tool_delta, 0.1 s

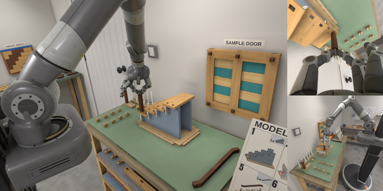R -66 407 990, -7 93 35, -99 -9 4, 2, tips 0 -14 175, 30 96 176, 0 12 177, -30 100 175. Base. Camera 647, -4 41 91, 99 11 0

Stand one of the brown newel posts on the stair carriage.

R501500504500500500498t500510496i500500500m500484493r500501500 B500500500
